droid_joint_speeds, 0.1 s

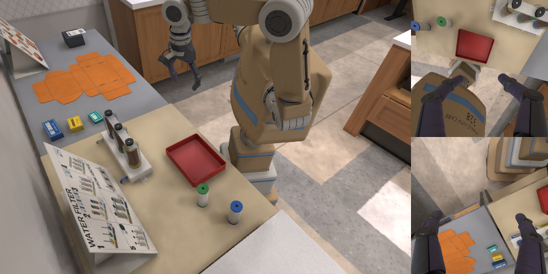R joints -3 145 25 125 -59 50 65, 281 -349 323, 0 0 -100, 0 100 0, 126, tips 0 -74 146, 0 74 147. L joints 168 3 -142 95 -19 75 -23, 324 112 411, -6 -8 -99, 74 -67 1, 62, tips 0 41 146, 0 -37 147. Torso joints 493. Base. Camera 356 810 888, -11 -68 -72, -99 11 4

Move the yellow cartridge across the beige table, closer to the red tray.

[0.00, -0.01, 0.00, 0.01, 0.00, -0.01, 0.00, 0.00, 0.000, 0.000, 0.000, 0.000, 0.000, 0.000, -0.19, 0.40, 0.04, 0.19, -0.82, -0.26, -0.10, 0.65, 0.000, -0.015, -0.010, 0.000, 0.147, -0.030, 0.004, 0.000, 0.000, 0.00]
